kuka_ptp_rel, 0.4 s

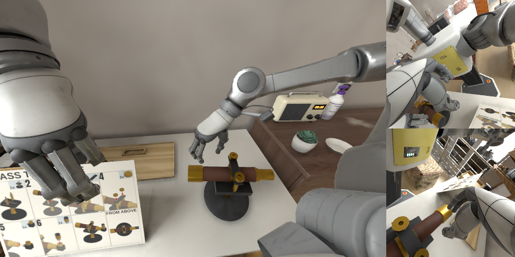R joints 116 90 -118 132 -45 44 124, 370 -179 256, -1 -2 -100, -3 100 -2, 50, tips 13 17 134, 25 84 136, 7 84 135, -11 43 70. L joints 96 58 -40 127 160 -89 -54, 306 95 402, 0 1 -100, 94 35 0, 59, tips 12 -14 134, 26 -89 135, 7 -89 135, -11 -44 72. Torso joints 637. Base. Head -21 39. Camera 135 -32 586, 72 -28 -63, -36 -93 0

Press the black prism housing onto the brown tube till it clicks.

R: PTP_REL {A1 0.44, A2 -18.74, A3 -0.68, A4 -9.42, A5 1.53, A6 -12.50, A7 10.42}
R: GRIP(51.6)
L: PTP_REL {A1 0.11, A2 0.05, A3 0.10, A4 0.00, A5 0.14, A6 0.00, A7 0.08}
L: GRIP(59.4)
SET_torso({t1 -0.8})
